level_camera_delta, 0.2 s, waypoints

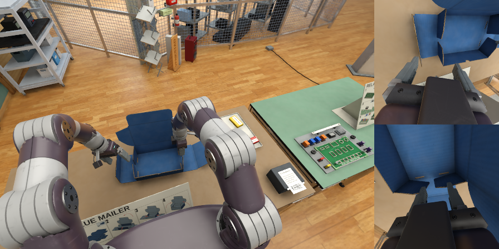R -34 816 508, -1 100 2, -23 -2 97, 52. L -324 743 401, 28 96 3, 96 -28 0, 89. Base. Camera 905, 0 77 64, 100 0 0

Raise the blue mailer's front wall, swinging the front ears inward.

R501515497498500500502 L507505506504530506500 B500500500
